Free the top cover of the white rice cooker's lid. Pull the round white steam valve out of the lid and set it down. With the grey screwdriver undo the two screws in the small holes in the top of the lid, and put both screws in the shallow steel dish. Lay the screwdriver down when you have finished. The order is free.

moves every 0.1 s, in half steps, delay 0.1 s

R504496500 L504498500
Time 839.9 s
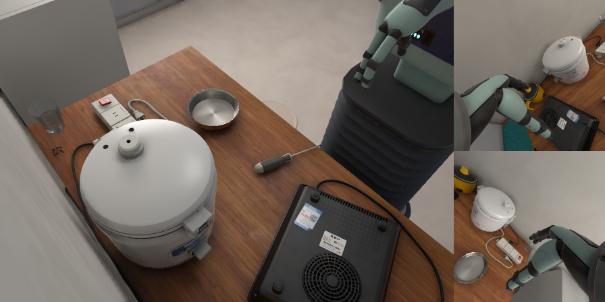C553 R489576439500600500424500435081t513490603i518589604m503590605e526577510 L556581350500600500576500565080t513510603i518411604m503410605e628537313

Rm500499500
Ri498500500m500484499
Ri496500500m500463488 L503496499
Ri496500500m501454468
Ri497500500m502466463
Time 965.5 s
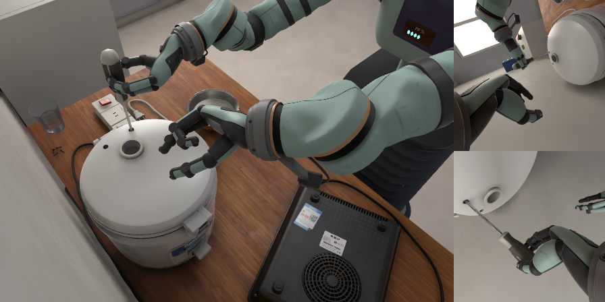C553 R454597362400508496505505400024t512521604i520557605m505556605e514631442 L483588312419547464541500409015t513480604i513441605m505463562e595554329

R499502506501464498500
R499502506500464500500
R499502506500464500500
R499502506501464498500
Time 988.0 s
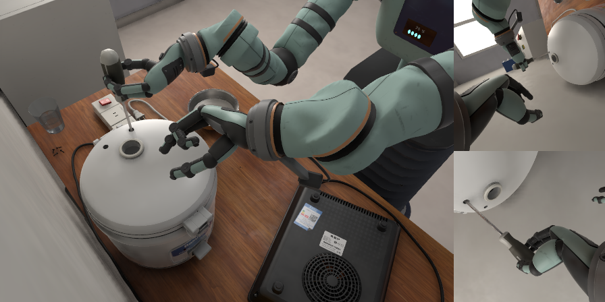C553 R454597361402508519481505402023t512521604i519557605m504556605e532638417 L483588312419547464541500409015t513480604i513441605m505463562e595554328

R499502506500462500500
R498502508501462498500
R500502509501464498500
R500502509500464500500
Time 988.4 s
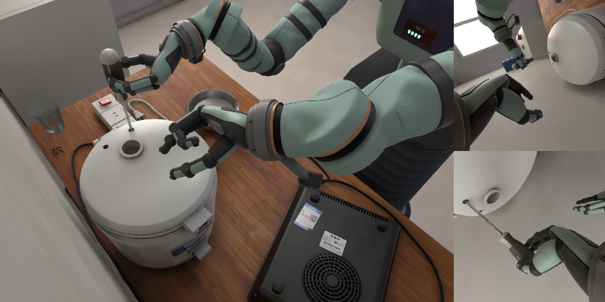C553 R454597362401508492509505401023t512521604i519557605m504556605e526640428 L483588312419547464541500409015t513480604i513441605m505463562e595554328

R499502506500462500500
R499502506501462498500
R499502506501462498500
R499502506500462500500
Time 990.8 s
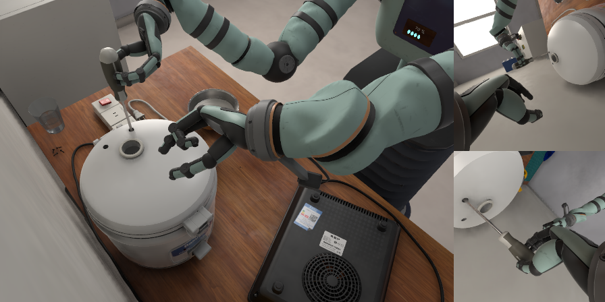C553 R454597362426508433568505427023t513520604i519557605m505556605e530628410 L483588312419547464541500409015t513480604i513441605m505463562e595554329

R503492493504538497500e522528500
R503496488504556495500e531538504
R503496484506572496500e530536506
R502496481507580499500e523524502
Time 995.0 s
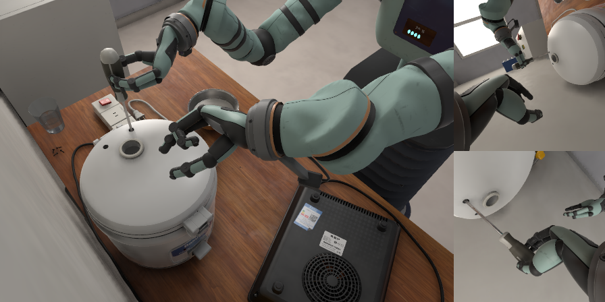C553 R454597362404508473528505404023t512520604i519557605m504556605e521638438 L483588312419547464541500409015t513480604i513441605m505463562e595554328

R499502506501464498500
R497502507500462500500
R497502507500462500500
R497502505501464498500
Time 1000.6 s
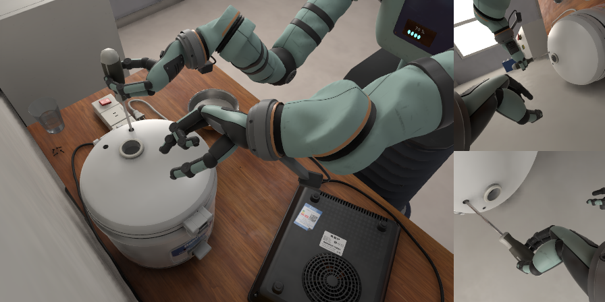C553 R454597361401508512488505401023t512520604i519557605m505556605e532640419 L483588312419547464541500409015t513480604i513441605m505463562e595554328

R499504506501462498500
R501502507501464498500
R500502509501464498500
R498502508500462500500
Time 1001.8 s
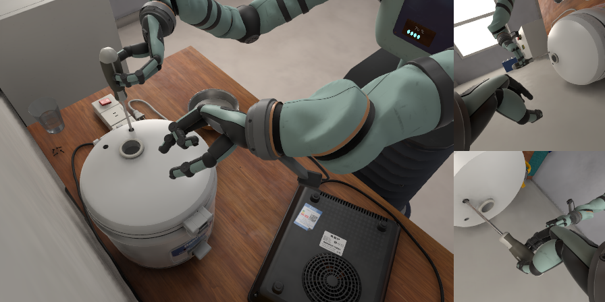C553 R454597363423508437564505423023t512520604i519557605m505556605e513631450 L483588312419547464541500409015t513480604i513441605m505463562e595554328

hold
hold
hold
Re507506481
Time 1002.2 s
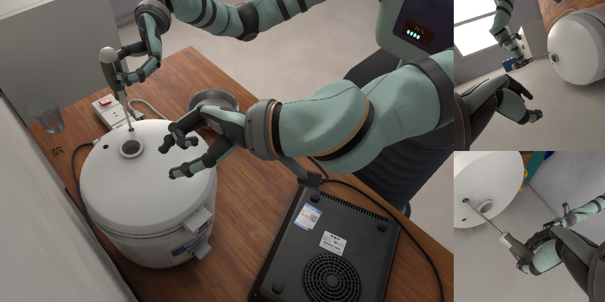C553 R453597363426508433567505426023t513520604i519557605m505556605e512630451 L483588312419547464541500409015t513480604i513441605m505463562e595554328

Re521520448
R503500499e530526419
Re535522408
Re537510405
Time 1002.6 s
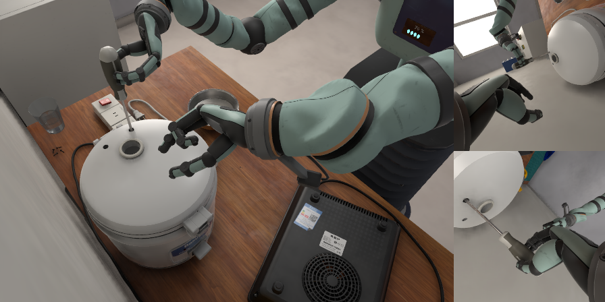C553 R453597363426508433568505426023t513520604i519557605m505556605e516634441 L483588312419547464541500409015t513480604i513441605m505463562e595554328

Re540496404
R503500499e539484406
Re537472409
Re537462414
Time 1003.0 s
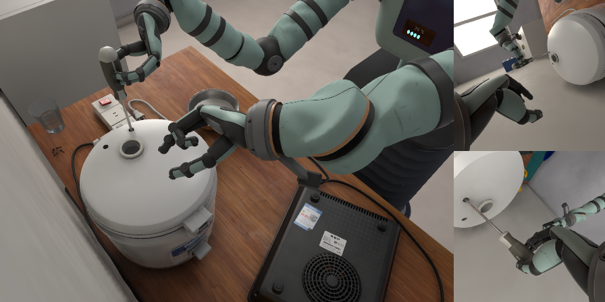C553 R453597363426507433568504427023t513520604i519557605m505556605e525634421 L483588312419547464541500409015t513480604i513441605m505463562e595554328

Re530458428
R504494497
R504490497503506499500e503498495
R502490496504524497500e513520502
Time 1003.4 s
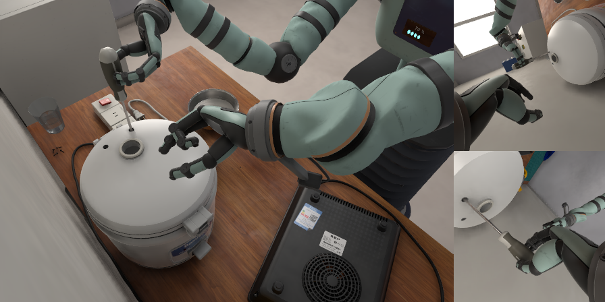C553 R453596362426508433567505426023t514520604i519557605m506556605e530627408 L483588312419547464541500409015t513480604i513441605m505463562e595554328

R503494490504546495500e528536502
R503496484506564496500e535542506
R502496481507576499500t501515496e530536506
R501496480506580501500e521520501
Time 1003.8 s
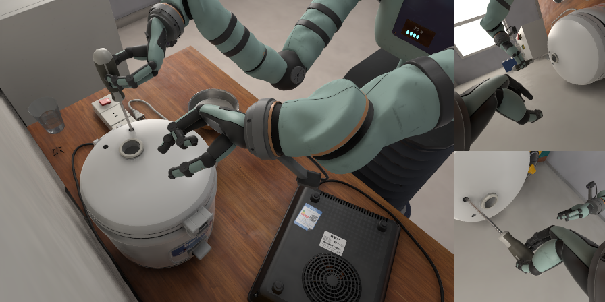C553 R452596361406513467534507406023t514520604i519557605m506556605e535633408 L483588312419547464541500409015t513480604i513441605m505463562e595554328

R499498479506580501500e508500493
R496498480506580501500e494478486
R493498481507580503500e479456479
R492498480506580505500e473428469
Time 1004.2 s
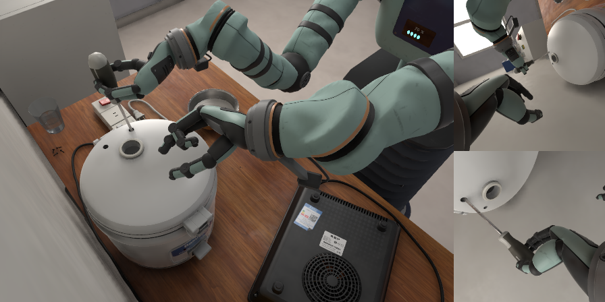C553 R450596358405513527474513404023t513520604i519556605m506556605e537634407 L483588312419547464541500409015t513480604i513441605m505463562e595554328

R490498484506578505500e481404453
R492496489507566503500
R495496491507552503500
R499494497504528502500
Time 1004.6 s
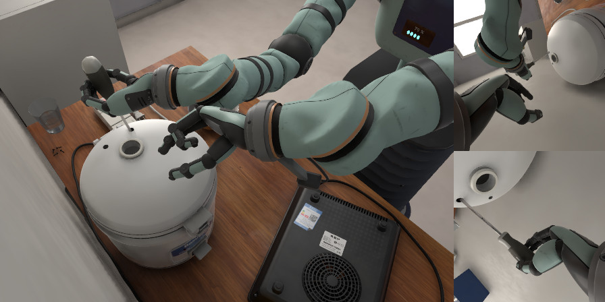C553 R449596356433507573428516432023t513520604i519556605m506556605e533615398 L483588312419547464541500409015t513480604i513441605m505463562e595554328

R501496503501508498500
R503502504
R503506504
hold
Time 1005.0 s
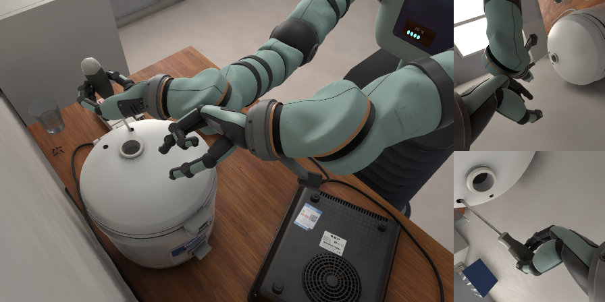C553 R448597356439506579423517439023t512520604i519556605m506556605e533604394 L483588312419547464541500409015t513480604i513441605m505463562e595553328

hold
hold
hold
hold
R505498507499500502500
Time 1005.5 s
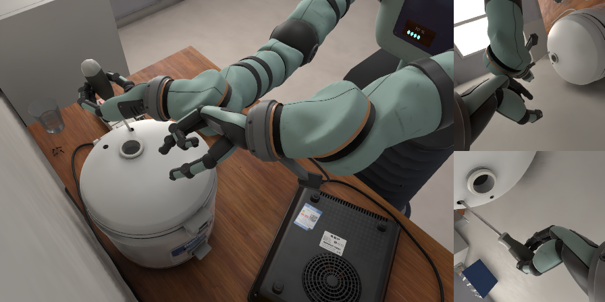C553 R448597356439506579423517439023t512520604i519556605m506556605e533605394 L483588312419547464541500409015t513480604i513441605m505463562e595554328

R509498509496498503500t505516496i500494499
R512500512495484502500
R514500513495472502500
R513500515495466502500
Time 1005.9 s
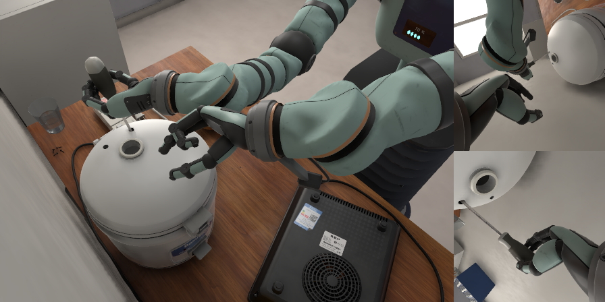C553 R450597357432508573428514432023t512520604i520556605m505556605e534612396 L483588312419547464541500409015t513480604i513441605m505463562e595554328

R511502514495464502500
R509502513495466502500
R508504515496466503500
R508504515496464503500
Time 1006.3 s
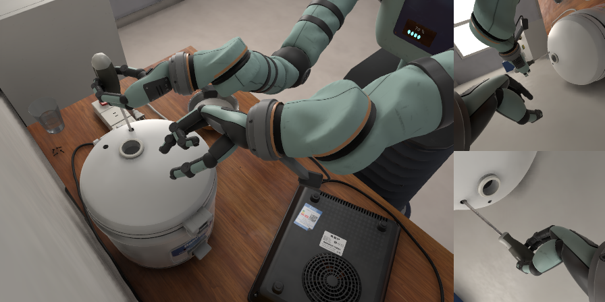C553 R452597359415509552449510415023t512520604i520557606m505556605e535627403 L483588312419547464541500409015t513480604i513441605m505463562e595554328

R509502513496464503500
R508504515496464503500
R508504515496464503500
R505502513497464501500
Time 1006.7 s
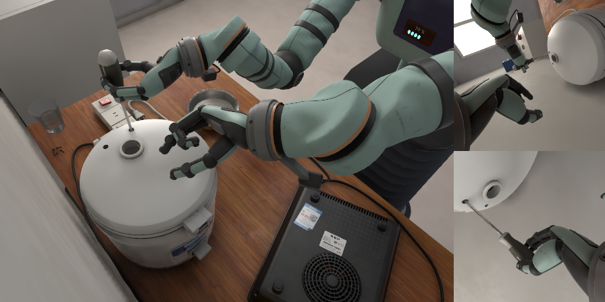C553 R454597361404508527473506404024t512520604i520557606m505556605e534637412 L483588312419547464541500409015t513480604i513441605m505463562e595554328

R500502509498464499500
R498504508501464498500
R498504508501464498500
R498502508500464500500
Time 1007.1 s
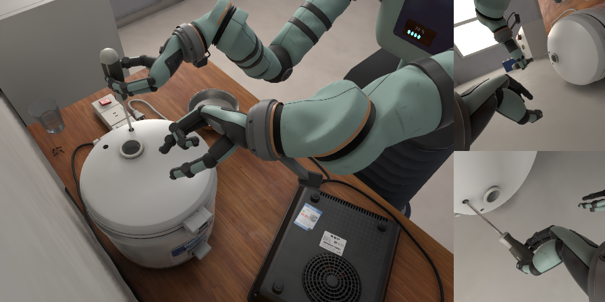C553 R454597361400508501500505400024t512520604i520557606m505556605e530640422 L483588312419547464541500409015t513480604i513441605m505463562e595554328

R498502508500462500500
R499502506501462498500
R499502506501462498500
R498502508500462500500
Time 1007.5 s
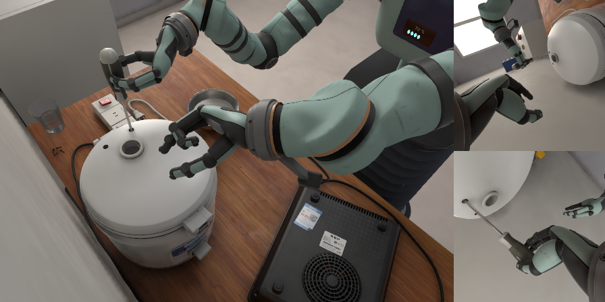C553 R454597362404508474527505404024t512520604i520557606m505556605e523640434 L483588312419547464541500409015t513480604i513441605m505463562e595554328

R498502508500464500500
R499502506501464498500t505515496i499492497m499492496
R499502506501462498500
R497502505500462500500
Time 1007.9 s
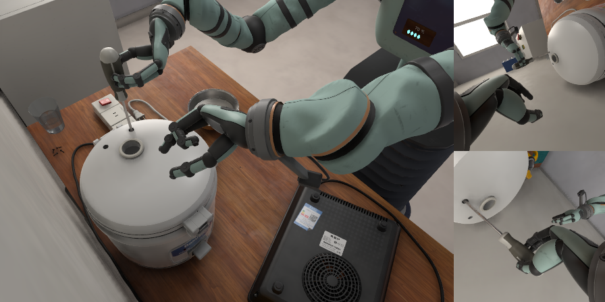C553 R454597362414509449551505414023t512520604i520557605m505556605e516635445 L483588312419547464541500409015t513480604i513441605m505463562e595554328

R497500505500464500500
R498500504500478500500
hold
hold
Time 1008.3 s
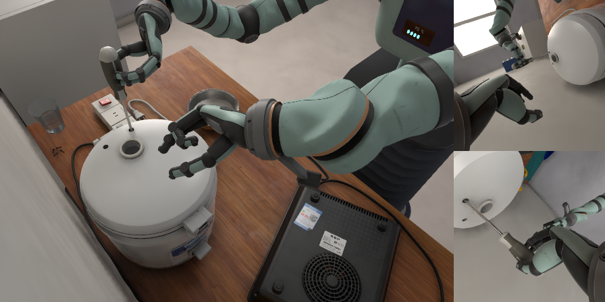C553 R453597363426508433567504426023t513520604i520556605m504556605e513631450 L483588312419547464541500409015t513480604i513441605m505463562e595554328

hold
Re508508475
R502500501e522520440
R503500499e532522415
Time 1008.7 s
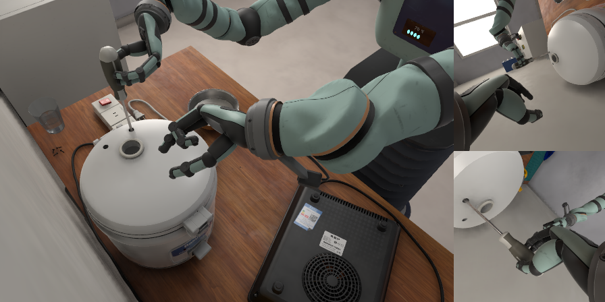C553 R453597363426508433567505426023t513520604i520556605m504556605e513631448 L483588312419547464541500409015t513480604i513441605m505463562e595554328

Re536516406
Re537504405
Re539490406
R503500499e538478407
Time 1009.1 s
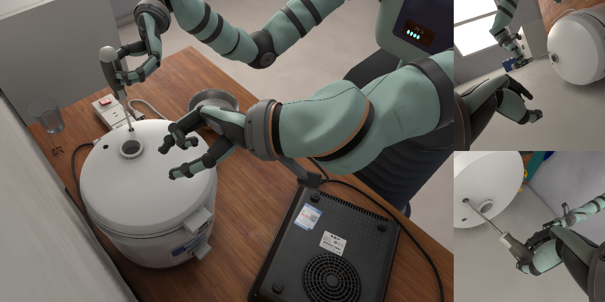C553 R453597363426508433568504427023t513520604i520556605m504556605e521635429 L483588312419547464541500409015t513480604i513441605m505463562e595554328

Re537468409
R503500499e535456415
Re533446423
R504498497e526448437
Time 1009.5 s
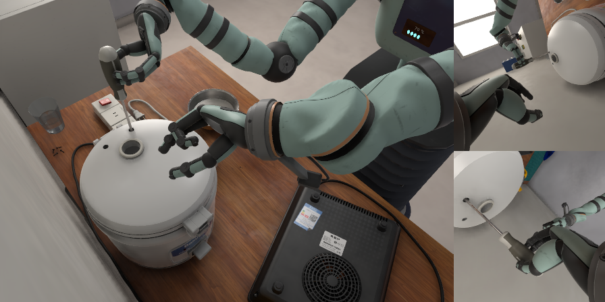C553 R453597363426508433568504427023t513520604i520556605m504555605e529629410 L483588312419547464541500409015t513480604i513441605m505463562e595554328

R505492498
R503488499503506499500e503498495
R502490496504524497500e516522503
R503494490504546497500t502516496i499493499m500494498e534542503
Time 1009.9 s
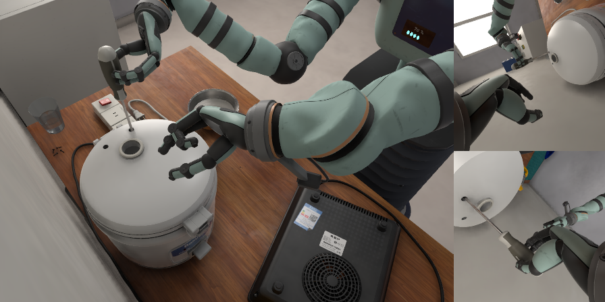C553 R453596362423509436564505423023t514520604i520556605m504555604e533623402 L483588312419547464541500409015t513480604i513441605m505463562e595554328

R503494484505564498500e542550505
R502496481506576496500e539548508
R501496480507580499500e526532506
R499498479508580502500e513512500
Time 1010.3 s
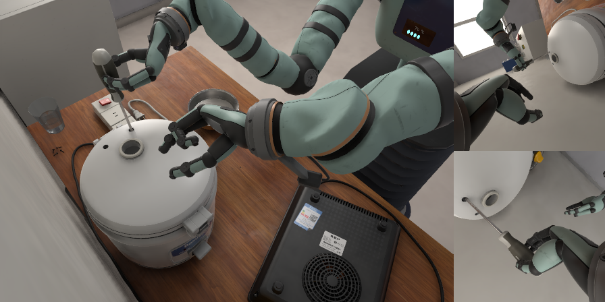C553 R452596360403515482519509402023t514520604i520556605m505556605e541632403 L483588312419547464541500409015t513480604i513441605m505463562e595554328

R496498480507580503500e496490494
R493498481506580505500e479466488
R492498480506580505500e465438481
R489498486506578505500e464408469
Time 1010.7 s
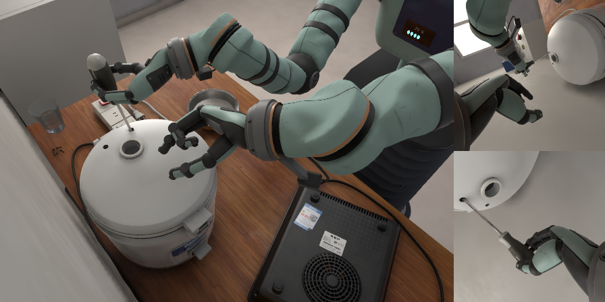C553 R450596358410512542460514410023t513520604i520556605m505556605e540630402 L483588312419547464541500409015t513480604i513441605m505463562e595554328

R489496490506566505500e474390461
R493494492505552503500e483378463
R499494497504530502500e489410477
R502496501
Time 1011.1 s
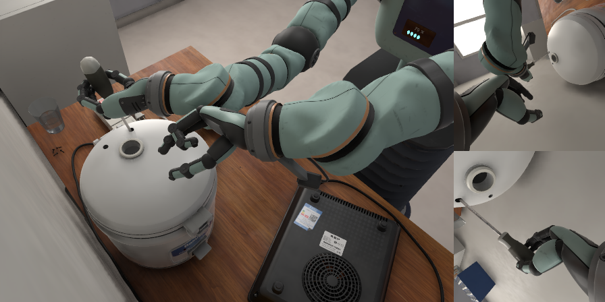C553 R448596356438506578423516438023t513520604i520556605m505556605e535608394 L483588312419547464541500409015t513480604i513441605m505463562e595554328

R503500504
R502506505
hold
R503500504
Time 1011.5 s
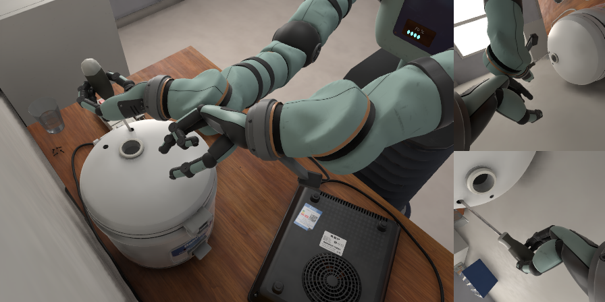C553 R448597356439506579423517439023t512520604i520556605m505556605e535605393 L483588312419547464541500409015t513480604i513441605m505463562e595553328

hold
hold
hold
R505498507
R509500509496498503500
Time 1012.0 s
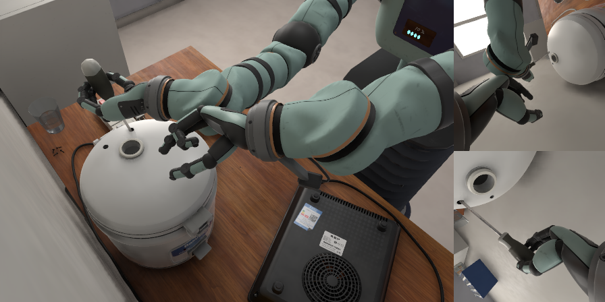C553 R448597356439506579423517439023t512520604i520556605m505556605e535605393 L483588312419547464541500409015t513480604i513441605m505463562e595554328

R511500510495486502500
R512500512495472502500
R513500515495466502500
R511502514495464502500
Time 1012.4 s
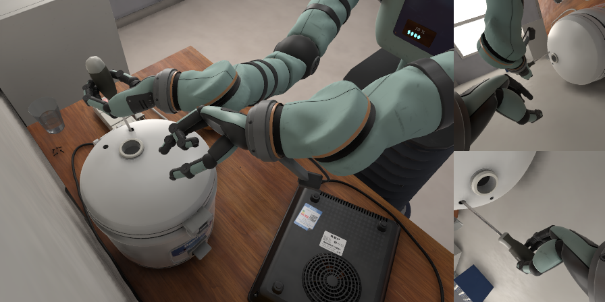C553 R450597357430508571430514430023t512520604i520556605m505556605e536616396 L483588312419547464541500409015t513480604i513441605m505463562e595554328

R511502514495464502500
R511502514495464502500
R509504513496466503500
R509504513496466503500
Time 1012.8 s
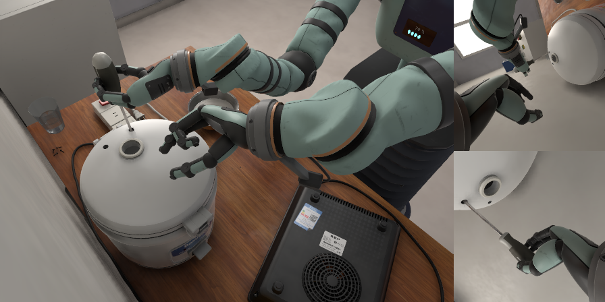C553 R452597359413509549452509413023t512520604i520557606m504556605e539630403 L483588312419547464541500409015t513480604i513441605m505463562e595554328

R508504515496464503500
R506502516496464503500
R503504512497464501500
R502504510500464500500
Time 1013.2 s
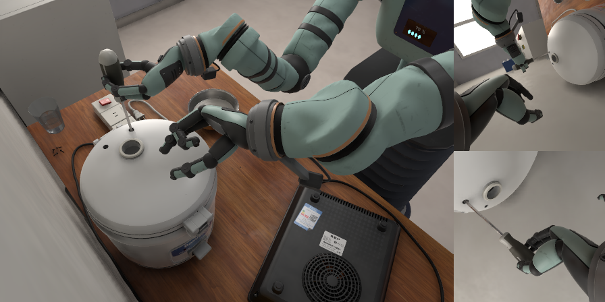C553 R454597361403508524476505403023t512520604i519557606m504556605e538638411 L483588312419547464541500409015t513480604i513441605m505463562e595554328

R500502509500462500500
R498502508501462498500
R498502508501464498500
R498502508500464500500
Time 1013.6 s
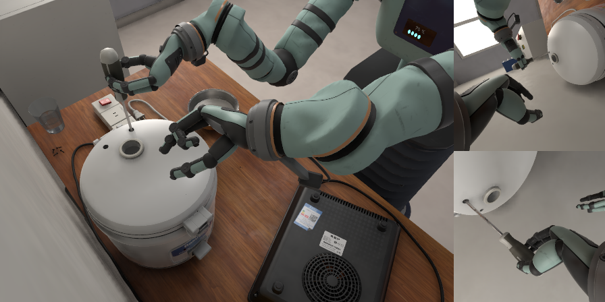C553 R454597361400508497503505400023t512520604i519557606m504556605e532641421 L483588312419547464541500409015t513480604i513441605m505463562e595554328

R498502508500462500500
R498502508501462498500
R498502508501462498500
R499502506500462500500
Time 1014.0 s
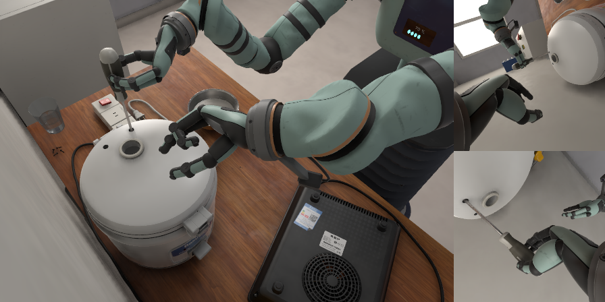C553 R454597362405508471530505405023t512520604i519557606m504556605e525640432 L483588312419547464541500409015t513480604i513441605m505463562e595554328

R499502506500462500500
R497502507501464498500
R497502507501464498500
R497500505500464500500
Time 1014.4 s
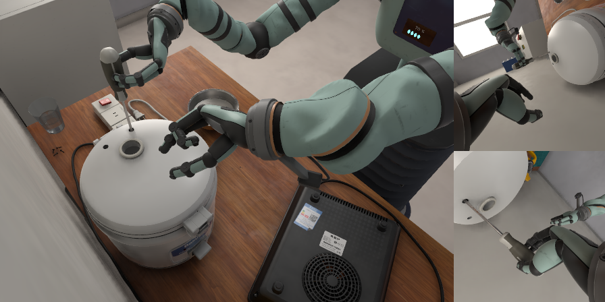C553 R454597362416508446554505416023t512520604i519557606m504556605e518636442 L483588312419547464541500409015t513480604i513441605m505463562e595554328

R498500504500478500500
hold
hold
R503500499502498501500t505515496i499491497m501493497
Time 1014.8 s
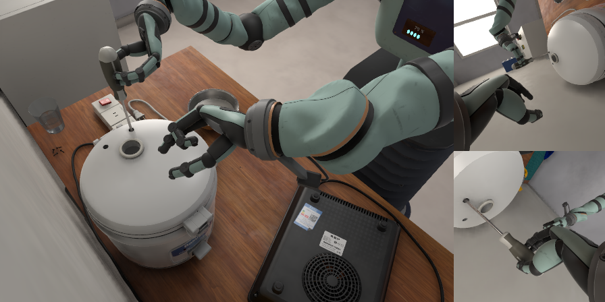C553 R453597363426508433567504426023t512520604i519557606m504556605e515633444 L483588312419547464541500409015t513480604i513441605m505463562e595554328

hold
R503502499
hold
Re508506479
